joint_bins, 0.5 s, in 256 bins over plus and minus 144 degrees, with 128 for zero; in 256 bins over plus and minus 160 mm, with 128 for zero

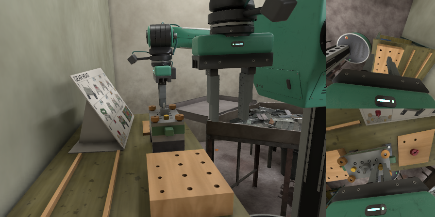R joints 98 27 -96 110 -85 86 -94, 505 -46 984, 0 0 -100, -6 -100 0, 14. L joints 108 69 -97 124 -79 95 -39, 456 329 1044, -1 0 -100, 100 -7 -1, 39. Torso joints 612. Camera 617 655 1141, -15 -96 -24, -99 17 -4

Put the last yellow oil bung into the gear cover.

127 128 127 128 127 127 128 0 128 128 128 128 128 128 128 89 128
